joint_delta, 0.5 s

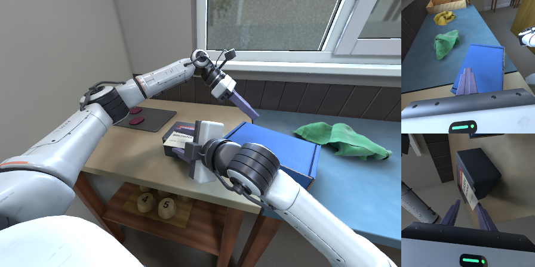R joints 61 -6 -65 104 -144 57 138, 387 300 106, 30 89 -34, -47 -17 -87, 50. L joints 97 44 -79 68 -52 72 -50, 611 145 143, 22 -76 -62, -96 -28 0, 0. Torso joints 279. Base. Head 34 33. Camera 144 50 351, 69 48 -54, 57 -82 0

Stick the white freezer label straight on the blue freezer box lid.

R500499500500499500500460 L500500500500500500500501 B500500500
